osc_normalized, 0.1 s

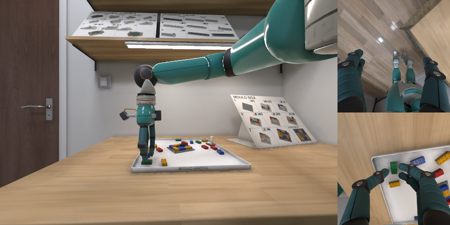R 451 -267 37, 0 -1 -100, 67 -74 1, 21, tips 0 -19 146, 12 19 147, -12 18 147. L 470 156 219, 0 0 -100, 0 -100 0, 126, tips 0 75 145, 12 -74 147, -12 -74 147. Base. Head -46 0. Camera 158 -65 163, 70 -72 0, -72 -70 0

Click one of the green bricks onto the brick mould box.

[0.004, 0.000, -0.010, 0.000, 0.000, 0.030, 0.67, 0.000, 0.000, 0.000, 0.000, 0.000, 0.000, 0.000, 0.000, 0.000, 0.000, 0.000, 0.000, 0.000, 0.000, 0.000, -1.00, 0.000, 0.000, 0.000, 0.000, 0.000, 0.000, 0.000, 0.000, 0.000, 0.000, 0.000, 0.000, 0.000, 0.000]
